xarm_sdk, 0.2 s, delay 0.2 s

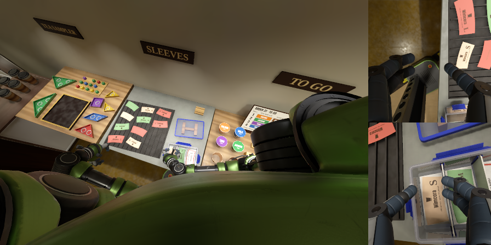R 282 27 74, 56 -15 -81, -45 -88 -14, 40, tips 0 -29 145, 12 27 147, -12 28 147. L 319 416 215, 8 12 -99, 80 -60 -1, 48, tips 0 33 145, 12 -32 146, -12 -32 146. Base. Camera 89 -13 954, 40 -10 -91, -23 -97 0
right.set_servo_cartesian([281.8, 26.7, 74.3, -170.0, -34.3, -32.7])
right.set_gripper_position(267)
right.move_thumb(0.0, -29.3, 145.3)
right.move_index(11.5, 27.3, 147.0)
right.move_middle(-11.5, 27.7, 146.6)
left.set_servo_cartesian([319.2, 415.5, 214.8, -179.2, -8.3, 53.0])
left.set_gripper_position(321)
left.move_thumb(0.0, 32.9, 145.3)
left.move_index(11.5, -32.0, 146.5)
left.move_middle(-11.5, -31.5, 146.5)
base.move(0.0, 0.0, 0.0)

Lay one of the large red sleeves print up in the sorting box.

right.set_servo_cartesian([283.1, 12.2, 106.0, -168.4, -28.1, -42.7])
right.set_gripper_position(272)
right.move_thumb(0.0, -29.1, 145.2)
right.move_index(11.5, 27.7, 147.0)
right.move_middle(-11.5, 27.9, 146.6)
left.set_servo_cartesian([383.4, 342.6, 192.1, -178.7, -2.3, 55.1])
left.set_gripper_position(341)
left.move_thumb(0.0, 34.6, 145.3)
left.move_index(11.5, -33.7, 146.5)
left.move_middle(-11.5, -33.3, 146.5)
base.move(0.1, 0.1, 0.0)
